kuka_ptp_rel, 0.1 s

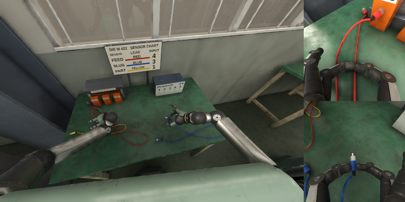R joints -2 42 -13 115 -55 -23 125, 484 -163 70, 44 56 -70, 84 -53 11, 7, tips 0 -15 130, 23 103 128, 0 10 130, -23 104 128. L joints 31 38 -72 88 48 -87 148, 575 362 6, 43 63 -65, 74 -66 -14, 0, tips 0 9 129, 23 -78 145, 0 -3 131, -23 -97 134. Torso joints 767. Base. Camera 129 -8 719, 63 -6 -77, -9 -100 0

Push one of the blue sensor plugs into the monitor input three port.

R: PTP_REL {A1 1.44, A2 -1.14, A3 -0.08, A4 -1.41, A5 1.08, A6 -2.56, A7 1.34}
R: GRIP(0.0)
L: SET_ring({ring_x 0.0, ring_y 2.6, ring_z 0.8})
